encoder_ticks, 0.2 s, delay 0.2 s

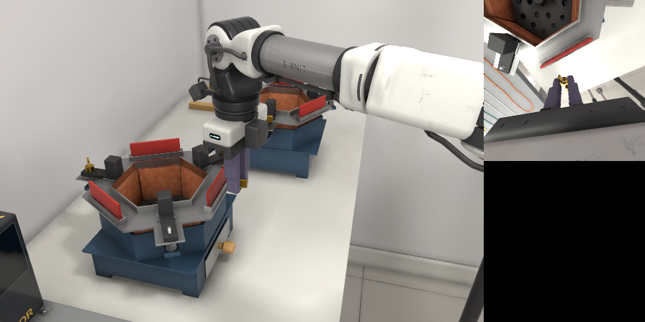R joints -37 108 90 103 72 86 -20, 716 -135 980, -1 -1 -100, -71 -71 1, 14. Torso joints 625. Base. Camera 849 461 1369, -20 -84 -50, -97 23 0
1625,3272,3068,3216,2870,3031,1820,14,625,0,0,2048

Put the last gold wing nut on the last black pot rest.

1672,3289,3116,2995,2853,3052,1645,0,625,0,0,2048
